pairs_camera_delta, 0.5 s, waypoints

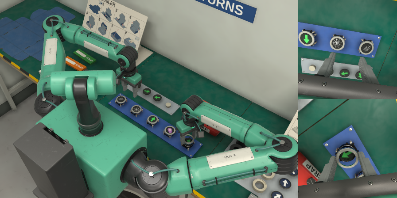R 170 168 1411, 1 67 74, -88 36 -31, 49. L -86 -36 1502, 1 66 75, -76 -48 44, 53. Base. Camera 1226, -2 -67 -74

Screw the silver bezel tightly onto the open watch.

R: position x=+1 y=+9 z=+10 grip=-10 | L: position x=+0 y=+0 z=+0 rotation rx=-0.2 ry=-0.4 rz=-0.4 | base forward=+0 left=+1 turn_left=+0.0
